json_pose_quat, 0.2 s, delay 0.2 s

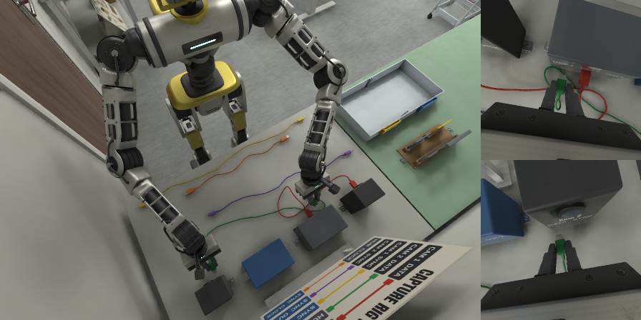R 615 -244 53, 43 4 -90, 10 -100 0, 18. L 575 181 53, 42 6 -91, 10 -99 -2, 18. Base. Camera 671 -137 926, -38 15 -91, 43 90 -3
{"right": {"position": [0.615, -0.244, 0.053], "rotation": [0.012, -0.974, -0.046, -0.222], "gripper": 0.018}, "left": {"position": [0.575, 0.181, 0.053], "rotation": [0.020, -0.975, -0.047, -0.216], "gripper": 0.018}, "base": [0.000, 0.000, 0.000]}

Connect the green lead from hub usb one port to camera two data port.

{"right": {"position": [0.630, -0.246, 0.055], "rotation": [0.015, -0.984, -0.046, -0.170], "gripper": 0.000}, "left": {"position": [0.591, 0.187, 0.056], "rotation": [0.028, -0.987, -0.048, -0.150], "gripper": 0.000}}
